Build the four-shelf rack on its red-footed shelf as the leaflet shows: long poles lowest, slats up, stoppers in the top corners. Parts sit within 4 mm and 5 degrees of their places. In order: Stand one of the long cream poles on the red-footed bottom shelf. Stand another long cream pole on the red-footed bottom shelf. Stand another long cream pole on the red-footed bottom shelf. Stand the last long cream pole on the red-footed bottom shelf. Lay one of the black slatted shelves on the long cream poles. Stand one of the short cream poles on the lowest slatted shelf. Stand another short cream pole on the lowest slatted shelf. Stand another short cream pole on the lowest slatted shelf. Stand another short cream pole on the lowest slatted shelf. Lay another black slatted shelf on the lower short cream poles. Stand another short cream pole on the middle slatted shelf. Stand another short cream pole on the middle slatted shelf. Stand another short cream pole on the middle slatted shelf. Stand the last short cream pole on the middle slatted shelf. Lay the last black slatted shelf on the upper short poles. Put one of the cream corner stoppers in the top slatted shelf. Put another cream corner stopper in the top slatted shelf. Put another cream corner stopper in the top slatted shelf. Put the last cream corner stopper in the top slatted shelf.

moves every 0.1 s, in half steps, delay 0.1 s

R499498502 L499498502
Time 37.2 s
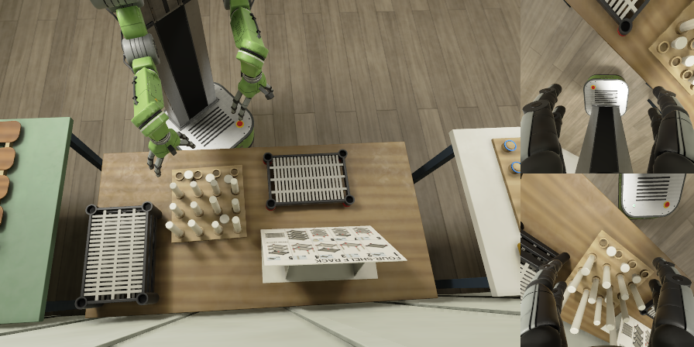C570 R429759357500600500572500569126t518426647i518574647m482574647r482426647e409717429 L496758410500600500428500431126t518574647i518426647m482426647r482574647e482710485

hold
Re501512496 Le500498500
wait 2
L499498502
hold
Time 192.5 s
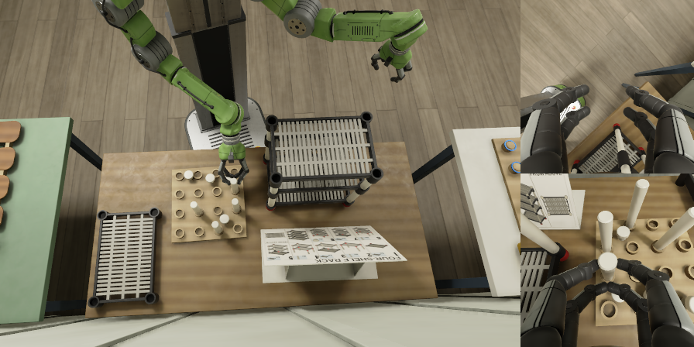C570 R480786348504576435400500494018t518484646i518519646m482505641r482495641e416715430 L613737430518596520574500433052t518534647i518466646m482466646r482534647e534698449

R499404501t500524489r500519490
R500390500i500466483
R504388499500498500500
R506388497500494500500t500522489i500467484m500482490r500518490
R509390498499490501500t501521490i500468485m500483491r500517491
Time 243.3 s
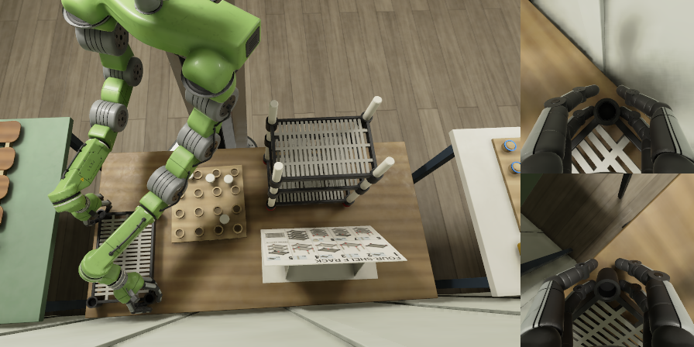C570 R355801320493600506564500577025t518479647i518520647m482525647r482475648e376748391 L412799243545580460433500426025t518520647i518480646m482475648r482524648e431748330

R500440502m500493499r500509498e498448496 L500440502r500492498e498448498
R500442502m500492499e498448496 L502440502m500509498e498448498
R500444502m500491498r500509497e498448498 L502444502m500510497r500491497e498448498
R500452504m500490497r500510497e498452498 L502450502e498450498
R500454504m500490497r500511497e498454498 L500452502m500511497r500490497e498450498
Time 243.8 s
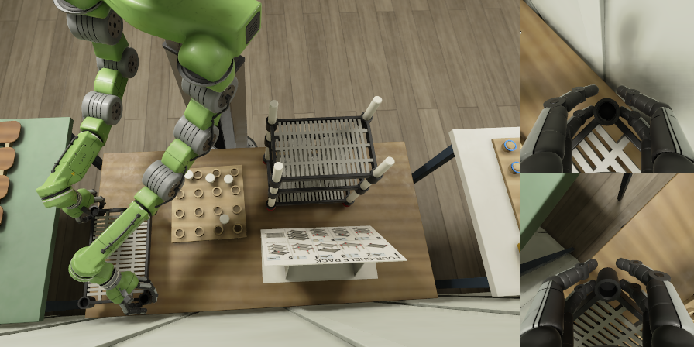C570 R355787320493600506564500577025t518479647i518520647m482525648r482476648e376735391 L412785243545580460433500426025t518521647i518480646m482476648r482524648e431735330

R500452502m500489497r500511497e498454498 L500452502m500511497e498450498
R500452502m500489496r500512496e498452496 L500452502m500512496r500489497e498450498
R500450502m500488496e498452498 L502450502m500513496r500488497e498450498
R500450504m500487496r500513496e498452498 L502450504e498450498
R500450502m500487496r500513496e498452498 L502450504m500514496r500487496e498450498
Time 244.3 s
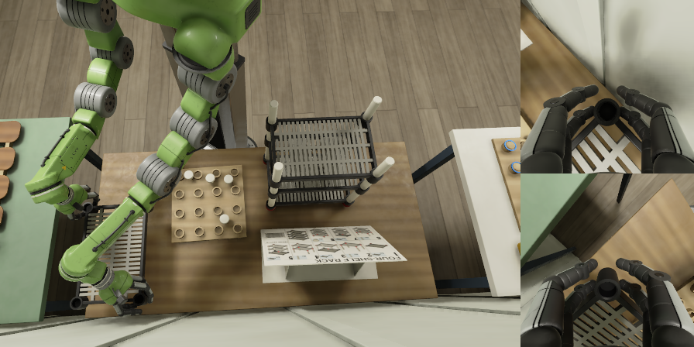C570 R355776320493600506564500577025t518479647i518520647m482524647r482476648e376725391 L412774243545580460433500426025t518521647i518480646m482476647r482524647e430725330

R500452502m500486496r500514495e498452496 L500450502e498450498
R500452502m500486495e498454496 L500450502m500515495r500486496e498450496
R500450504m500485495r500515495e498454498 L500450502r500485495e498452498
R500452504r500515495e498454498 L502452504m500516495e498452498
R500454502m500484495r500516495e498454498 L502452504r500484495e498452498
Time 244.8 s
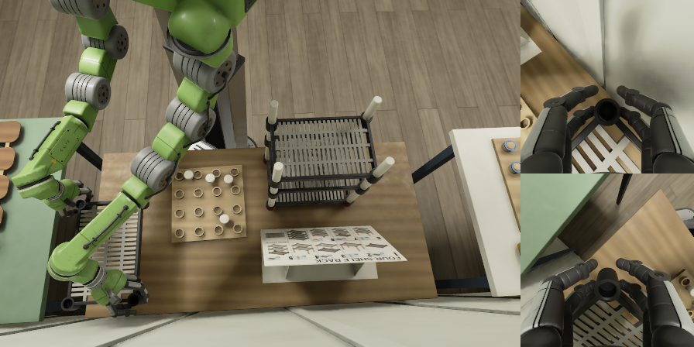C570 R355763320493600506564500577025t518479647i518520647m482524647r482476647e376710391 L412761243545580460433500426025t518521647i518480646m482476647r482524647e431710330

R500454502r500517494e498454496 L502454502m500517494e498452496
R502454502m500483494e498456496 L500454502r500483494e498454496
R500456504r500518494e498458498 L500456502m500518494e498454496
R500456504m500482494e498458498 L500456502r500482494e498454498
R500456502r500519493e498458496 L502456504e498456498
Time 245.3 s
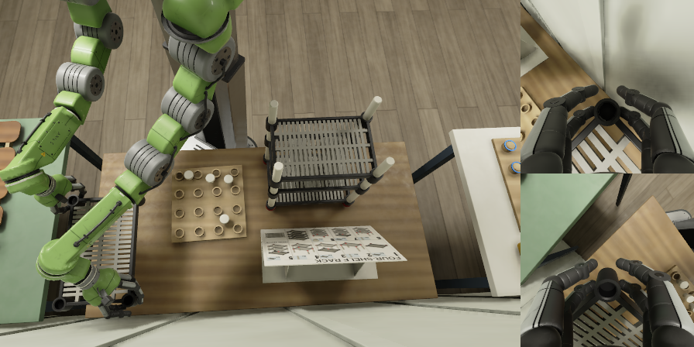C570 R355753320493600506564500577025t518479647i518520647m482524647r482476647e376701391 L412751243545580460433500426025t518521647i518480646m482476647r482524647e431701330

R500454502m500481494e498458496 L502454504m500519493r500481494e498456498
R500456504m500481493r500520493e498458496 L502456504e498456498
R502462504m500480493e498460498 L500460502m500520493r500480493e498456496
R502470502r500521493e498464498 L500468502e498460496
R500480502m500479493r500521492e498476498 L500478502m500521493r500479493e498470496
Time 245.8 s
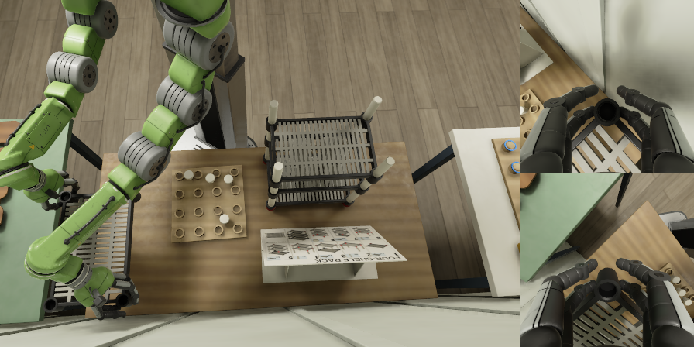C570 R355742320493600506564500577025t518479647i518520647m482524647r482476647e376691391 L412740243545580460433500426025t518521647i518480646m482477647r482524647e431691330

R500488502r500522492 Lm500521492e498482498
Rm500478492 Lm500522492r500478492
Rr500523492 L502496504
R500496504 Lr500477492
Rm500477492r500524491 Lm500523491
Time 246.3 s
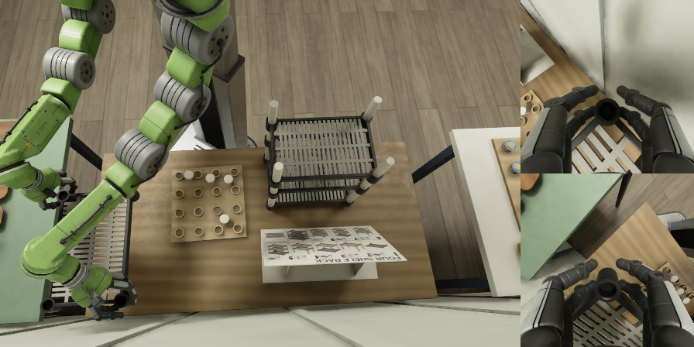C570 R355740320493600506564500577025t518479647i518521647m482524647r482476647e376687391 L412738243545580460433500426025t518521647i518480646m482477647r482524647e431687330

Rm500477491 L500496504r500476491
R493504510m500476491 L497504512500498502500m500524491
R481514521498496500500r500525491 L491512526502496504500r500475491
R466526532498492498500m500475491r500525490 L484522545506494508500m500525491
R450530541498490498500r500526490 L479526559509490512500m500525490
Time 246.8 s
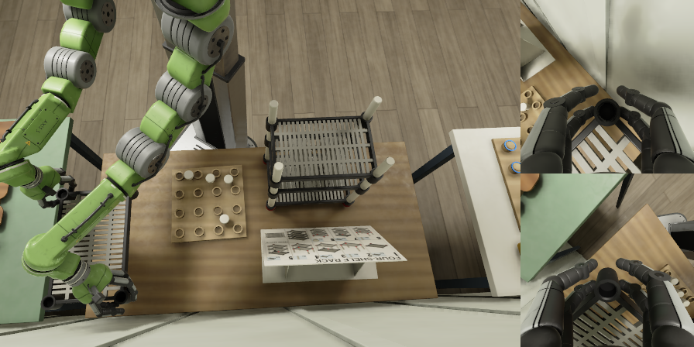C570 R351743323493600505562500579025t518479647i518521647m482523647r482477647e375690395 L410741247543582463435500424025t518521647i518480646m482477647r482524647e431689332

R448512537498490498500m500474490 L479514557511490513500r500474490
R453488526498490498500r500527490 L482488545511490513500m500526490
R458456504498488498500 L492456530513488515500r500473490
R461432488498484498500m500473490r500527489 L503434520515484519500
R467416472498482498500m500473489r500528489 L513420511515480523500m500527489r500472489
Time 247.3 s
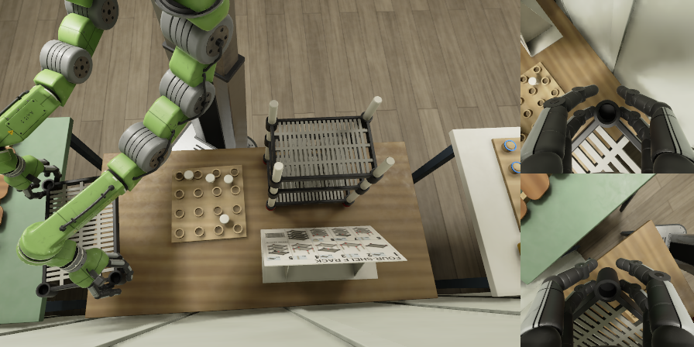C570 R338738327495600502553500585025t518479647i518521647m482523647r482477647e370687396 L406736258535590476444499417025t518521647i518479646m482477647r482523647e432688334

R474418465498482498500m500472489 L520418507515480525500
R478418461498482496500 L524418505515480525500m500528489
R480418459498482496500m500471489r500529488 L524420507515482527500r500471488
R482416457498480496500m500471488 L524420505515480527500
R486418455498480496500 L526420505513480527500m500529488r500470488
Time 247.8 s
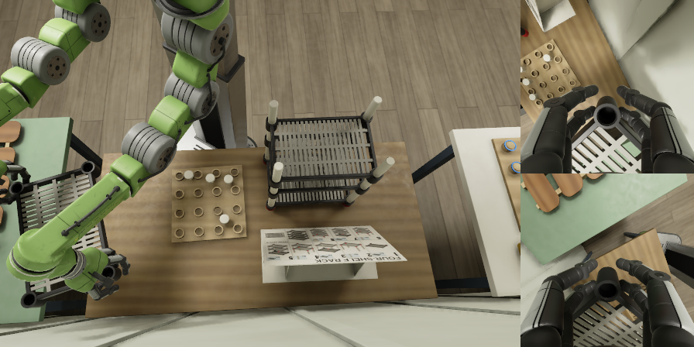C570 R332719317498600501540500592025t518479647i518521647m482524647r482477647e365675387 L411719260518598490457499410025t518521647i518479646m482477647r482523647e437679330

R490416452498482496500m500470488r500530488 L526416503511482527500
R491414450498482498500 L526416501511482527500m500530488r500469487
R493412450498484498500m500469487r500530487 L524414497509482526500
R498412452498486496500r500531487 L524414495509484522500m500530487
R500426460498488498500m500468487e484452453 L518428495507490516500m500531487r500468486
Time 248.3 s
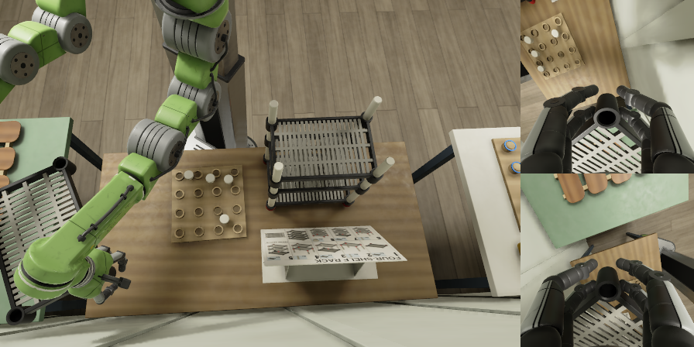C570 R329698304501600500524500597025t518479647i518521647m482524647r482477647e359656374 L416698259495600500473499404025t518521647i518479646m482477647r482523647e446666326

R501446472498492498500m500468486 L512446495503494512500
R501472488m500467486 L506470500500496506500
Rr500532486 L502486502m500532486r500467486
R500498506m500466485
Lr500467485
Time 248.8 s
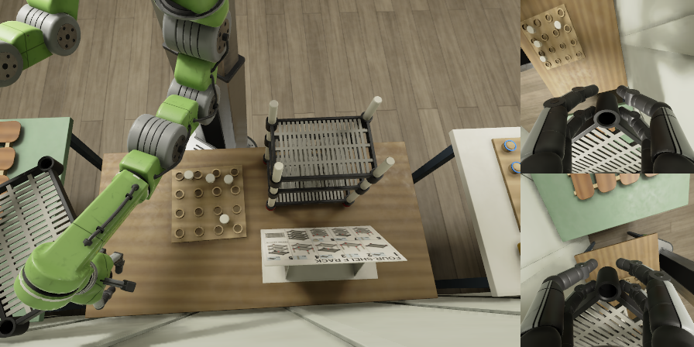C570 R329689298502600500520500598025t518479647i518521647m482524647r482477647e357647367 L418689257489599502477499403025t518521647i518479646m482477647r482523647e449656324

Rr500533486 Lm500533486r500466485
Rm500465485 Lm500533485
Rm500465484r500533485 Lm500534485r500466484
Rr500534485 Lr500465484 B499500501
Rm500465484 B498499503
Rm500464483r500534484 Lm500535484 B496498506
R502496506r500535484 Lr500464483 B494497508
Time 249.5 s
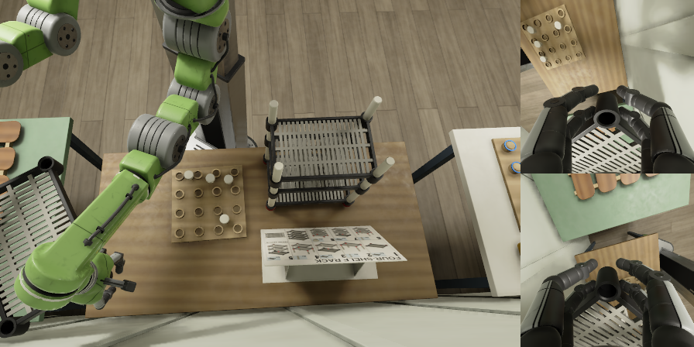C570 R330689298502600500519500598025t518479647i518521647m482523647r482477647e358647368 L419689258489599502478500403025t518521647i518479646m482477647r482523647e450656325

B493497509
Rm500463483 Lm500536484 B492497510
Rm500463482r500536483 L500496506m500536483 B492497512
Lr500463482 B491496513
Lm500537483 B490496514
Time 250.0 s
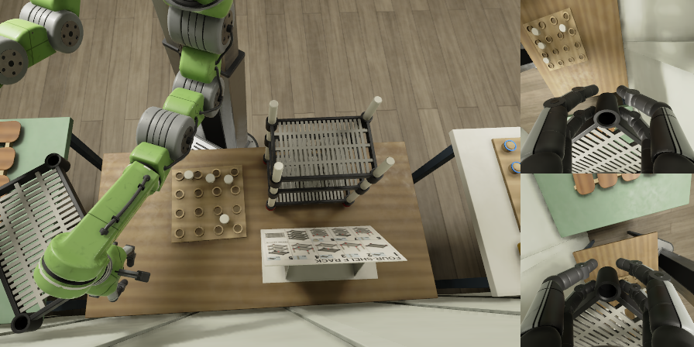C570 R335689298502600500516500599025t518479647i518521647m482523647r482477647e360647369 L425689261489599502481499402025t518521647i518479646m482477647r482523647e454656329

B490496514
Rr500537482 B490496513
Lm500537482 B491495513
B491496512
Rm500462481 B492496511
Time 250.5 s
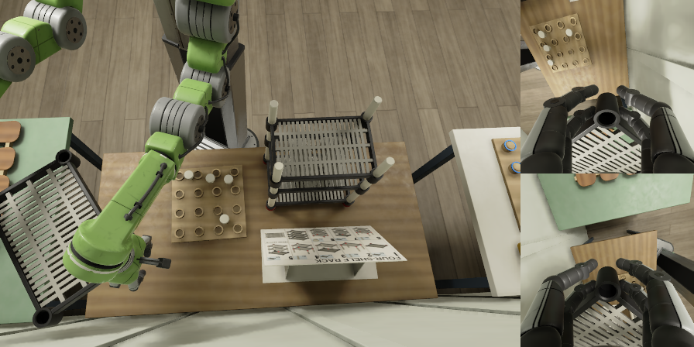C570 R343689299502600500511500599025t518479647i518521647m482523647r482477647e364647371 L435689267489599501486499401025t518521647i518479646m482477647r482523647e460656337

Lr500462481 B493497510
Rr500537481 B494497509
B496498506
B497499504
hold
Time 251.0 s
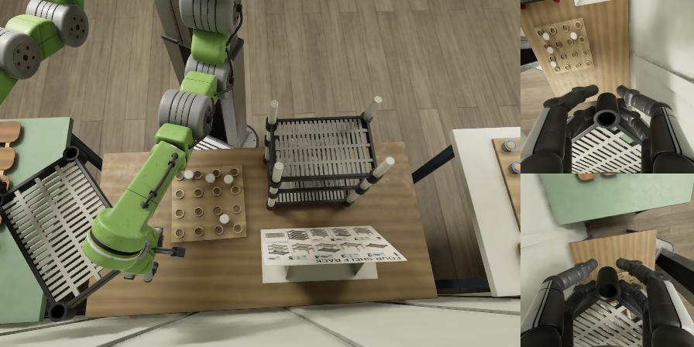C570 R347689300502600500508500600025t518479647i518521647m482523647r482477647e366647372 L440689270489599501489499401025t518521647i518479646m482477647r482523647e462656340

hold
B499499502
Lm500537481 B497499504
B495498507
B494497508
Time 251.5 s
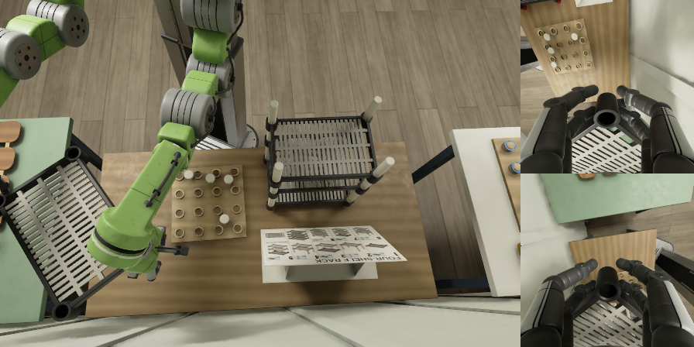C570 R348689299502600500507500600025t518479647i518521647m482523647r482477647e367647372 L442689271489599501490500401025t518521647i518479646m482477647r482523647e464656342

B493497510
B492497511
B491496512
B490495513
B490496514
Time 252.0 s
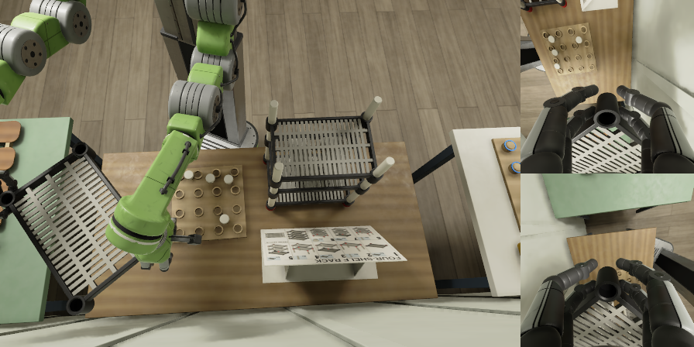C570 R354689301502600500503500600025t518479647i518521647m482523647r482477647e370647374 L448689276489599500494499400025t518521647i518479646m482477647r482523647e468656348

B490496514
B491496514
B491496513
B491496512
B491496511
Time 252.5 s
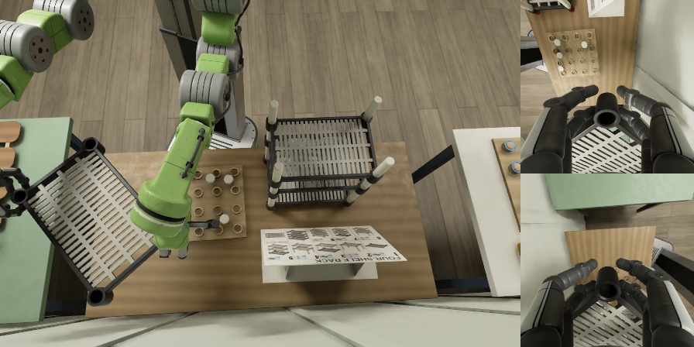C570 R360689302502600500498500600025t518479647i518521647m482523647r482477647e372647375 L456689281489599500498499400025t518521647i518479646m482477647r482523647e471656353

B493497510
B494498509
B496498507
B497498505
hold
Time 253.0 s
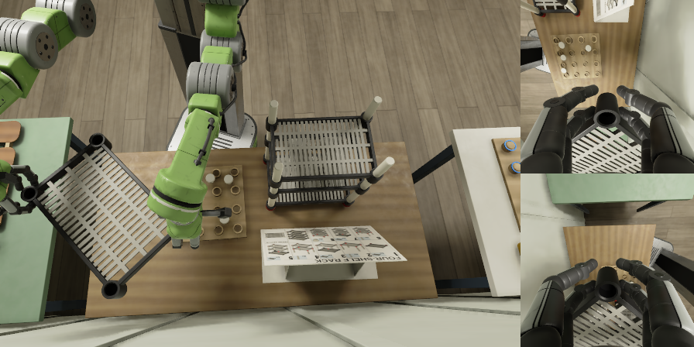C570 R365688303502600500495500600025t518479647i518521647m482523647r482477647e375647377 L461689286489599499502499400025t518521647i518479646m482477647r482523647e474656358

B498500501
B497499503
B496498506
B494497509
B492497511
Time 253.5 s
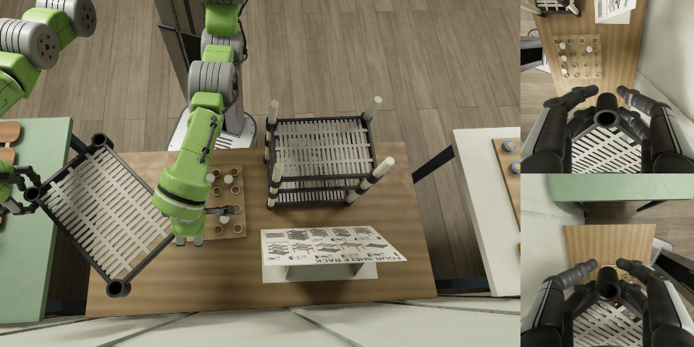C570 R367689303502600500493500600025t518479647i518521647m482523647r482477647e376647378 L463689288489599499503499400025t518521647i518479646m482477647r482523647e476656361

B491496512
B491496512
B492497511
B493497510
B495498507
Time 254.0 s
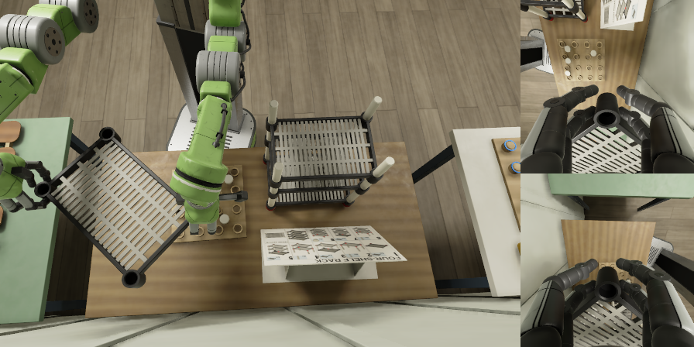C570 R372688306502600500490500599025t518479647i518521647m482523647r482477647e378647380 L469689294489599499507499400025t518521647i518479646m482477647r482523647e479656366

hold
B500500501
B500500503
B499500506
B499501508
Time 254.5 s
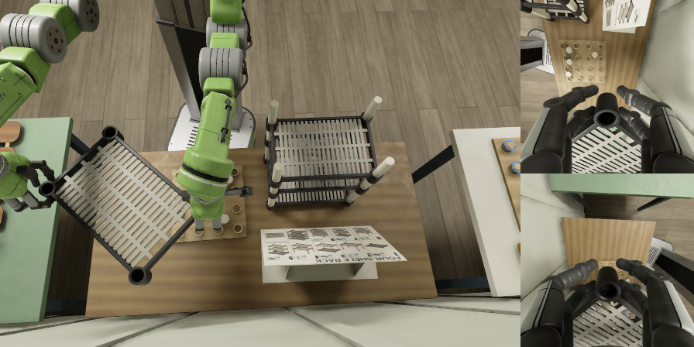C570 R374689306502600500488500599025t518479647i518521647m482523647r482477647e379647380 L471689295489599498509499400025t518521647i518479646m482477647r482523647e480656368

B499501510
B498501513
B497500515
B497501516
B498501517
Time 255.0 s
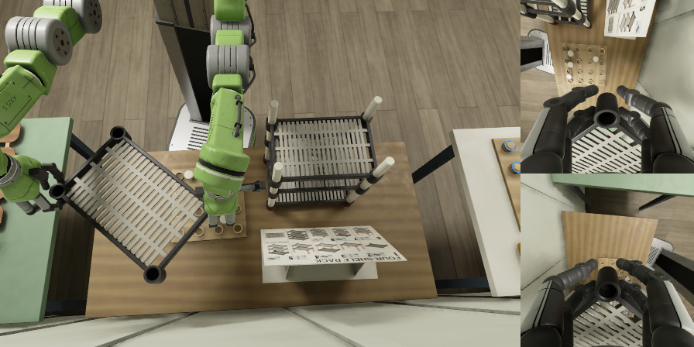C570 R381689304502600500484500599025t518479647i518521647m482523647r482477647e383647379 L479689298489599498513499401025t518521647i518479646m482477647r482523647e484656371

B498501518
B498501518
B497501517
B497501516
B497501515
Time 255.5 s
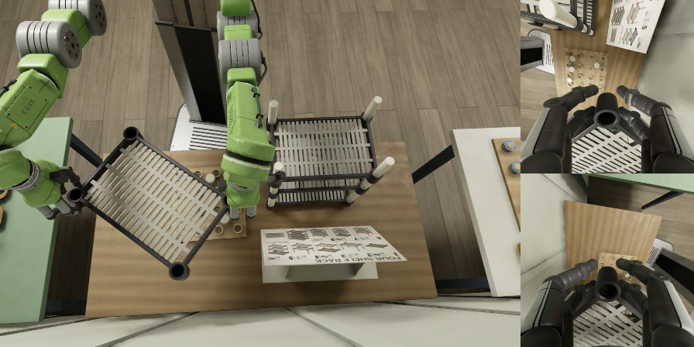C570 R392689302502600500478500598025t518479647i518521647m482523647r482477647e389647377 L490689301489599497519499402025t518521647i518479646m482477647r482523647e490656375

B498501514
B499500512
B499500510
B499500508
B499501506
